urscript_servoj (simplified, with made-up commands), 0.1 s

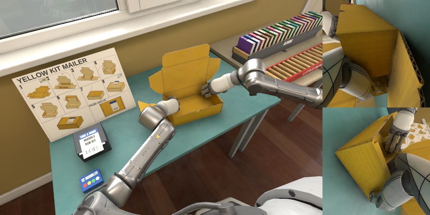R joints 29 37 -43 109 44 -52 -44, 643 -115 37, 56 -2 -83, 4 100 0, 8, tips 18 44 131, 24 66 133, 6 69 133, -11 72 131. L joints 24 39 -49 104 25 -27 -48, 665 114 25, 83 -3 -56, 5 100 1, 0, tips 18 -45 133, 24 -58 136, 6 -56 135, -11 -54 130. Torso joints 647. Base. Camera 120 288 649, 64 -17 -75, -33 -94 -7
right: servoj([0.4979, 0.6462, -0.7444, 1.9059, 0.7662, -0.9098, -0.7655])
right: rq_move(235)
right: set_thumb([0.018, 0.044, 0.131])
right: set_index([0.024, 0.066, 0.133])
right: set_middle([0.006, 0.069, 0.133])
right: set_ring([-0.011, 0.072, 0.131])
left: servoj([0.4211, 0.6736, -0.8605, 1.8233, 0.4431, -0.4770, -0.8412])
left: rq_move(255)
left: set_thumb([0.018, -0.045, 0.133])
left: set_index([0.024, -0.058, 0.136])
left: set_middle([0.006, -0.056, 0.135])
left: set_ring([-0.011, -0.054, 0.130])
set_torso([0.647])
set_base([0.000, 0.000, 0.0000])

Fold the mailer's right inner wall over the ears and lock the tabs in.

right: servoj([0.4150, 0.6171, -0.7437, 1.9326, 0.5703, -0.8059, -0.7926])
right: rq_move(226)
right: set_thumb([0.016, 0.042, 0.132])
right: set_index([0.024, 0.071, 0.135])
right: set_middle([0.006, 0.072, 0.134])
left: servoj([0.3761, 0.6424, -0.8458, 1.7796, 0.3801, -0.3874, -0.8852])
left: set_thumb([0.022, -0.083, 0.111])
left: set_index([0.020, -0.032, 0.123])
left: set_middle([0.006, -0.047, 0.129])
left: set_ring([-0.011, -0.051, 0.129])
set_torso([0.646])
set_base([0.000, 0.000, 0.0005])
